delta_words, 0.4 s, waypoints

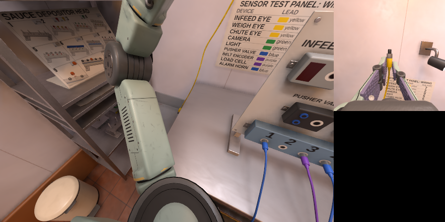R 200 -201 412, 37 -13 92, 92 -11 -39, 13. Base. Head 10 45. Camera 1314, 0 71 71, 100 0 0

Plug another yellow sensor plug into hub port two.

R right 2 up 25 away 6 tipaway 5 close 13 B500500500 E500500
